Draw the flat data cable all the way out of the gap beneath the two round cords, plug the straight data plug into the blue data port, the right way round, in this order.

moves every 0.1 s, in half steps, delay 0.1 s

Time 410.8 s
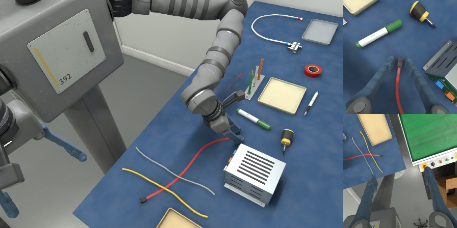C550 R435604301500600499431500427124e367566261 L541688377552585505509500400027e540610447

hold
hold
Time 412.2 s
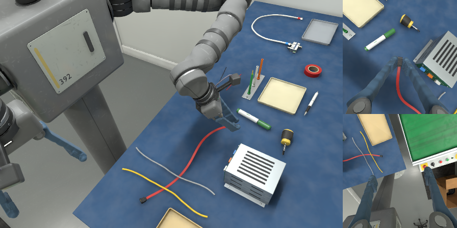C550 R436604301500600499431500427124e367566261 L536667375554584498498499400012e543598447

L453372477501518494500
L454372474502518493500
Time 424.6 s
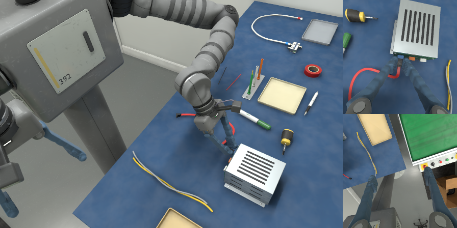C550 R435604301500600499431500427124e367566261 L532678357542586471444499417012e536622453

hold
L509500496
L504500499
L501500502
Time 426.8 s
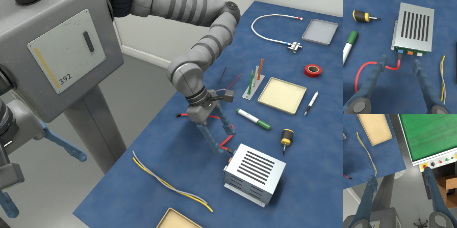C550 R436604301500600499431500427124e367566261 L526669360542585470444499417075e537619454

L446408538502500499533
L457428529
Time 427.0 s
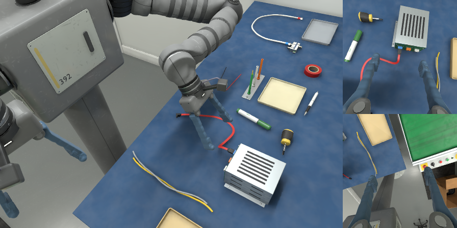C550 R435604301500600499431500427124e367566261 L521661363542585469444498417111e539615453

L473454517503500500500
hold
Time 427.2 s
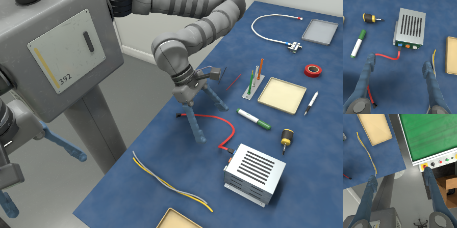C550 R435604301500600499431500427124e367566261 L518655366543585469444499417124e540610452

hold
hold
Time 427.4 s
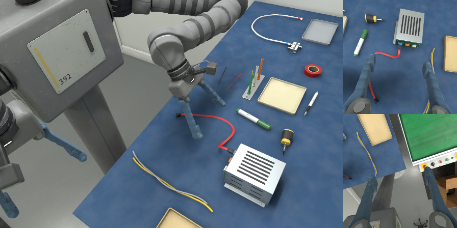C550 R435604301500600499431500427124e367566261 L516652367543585470444499417124e541607451

hold
hold
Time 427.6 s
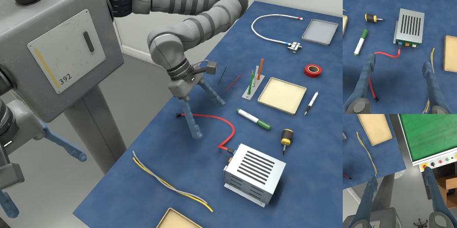C550 R435604301500600499431500427124e367566261 L516652367542586470444499417124e541607450

hold
hold
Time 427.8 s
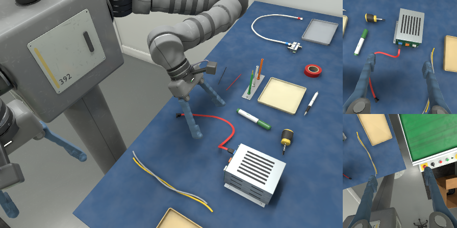C550 R436604301500600499431500427124e367566261 L516652367542586470444499417124e541607450

hold
hold
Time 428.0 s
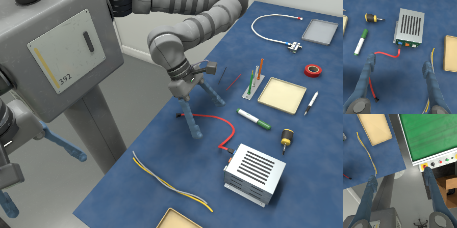C550 R436604301500600499431500427124e367566261 L516652367542586470444499417124e541607450

hold
hold
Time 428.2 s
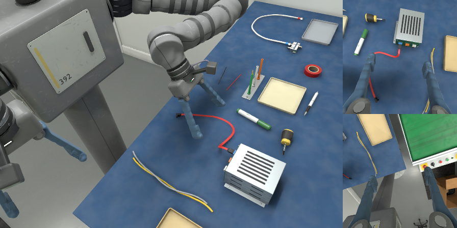C550 R436604301500600499431500427124e367566261 L516652367542586470444499417124e541607450

hold
hold
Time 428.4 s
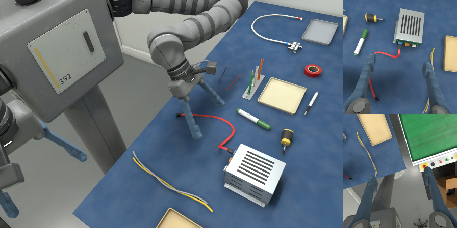C550 R436604301500600499431500427124e367566261 L516652367542586470444499417124e541607450

done
